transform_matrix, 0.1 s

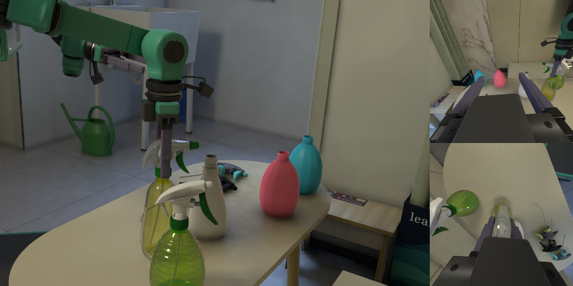R 443 -418 191, 0 0 -100, -8 100 0, 31. L 448 -78 330, 80 -58 -17, -59 -81 0, 80. Camera 325 -1291 533, 23 92 -31, 97 -22 6
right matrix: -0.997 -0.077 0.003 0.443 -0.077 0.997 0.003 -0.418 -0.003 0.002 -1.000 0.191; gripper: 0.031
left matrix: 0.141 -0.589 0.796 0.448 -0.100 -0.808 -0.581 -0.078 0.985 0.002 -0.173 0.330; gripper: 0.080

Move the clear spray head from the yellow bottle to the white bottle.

right matrix: -0.999 -0.051 0.001 0.442 -0.051 0.999 0.004 -0.419 -0.002 0.003 -1.000 0.194; gripper: 0.000
left matrix: 0.141 -0.589 0.795 0.449 -0.101 -0.808 -0.581 -0.079 0.985 0.001 -0.174 0.329
